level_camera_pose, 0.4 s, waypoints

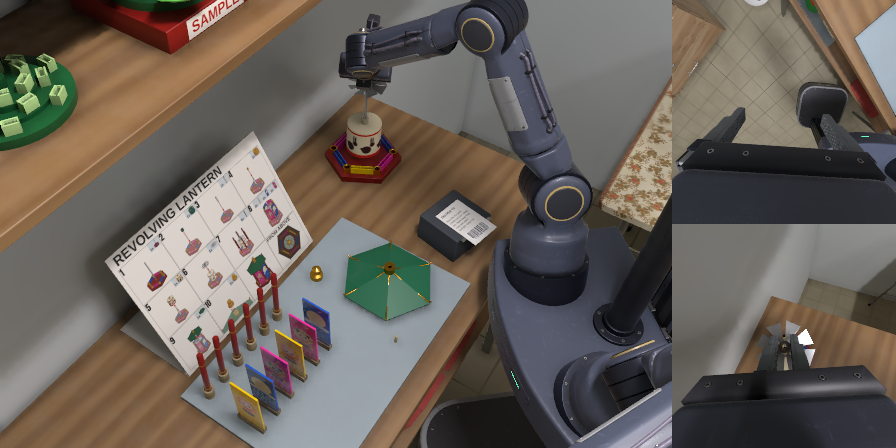R 85 991 1298, 10 74 66, 99 0 -15, 17. L 199 883 222, 0 100 0, -15 0 99, 110. Base. Camera 1257, 1 76 65, 100 -1 0
R521748575510574566599500485017 L550721305500600500485500599110 B500500500

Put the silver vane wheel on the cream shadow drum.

R521750577510575566599500484000
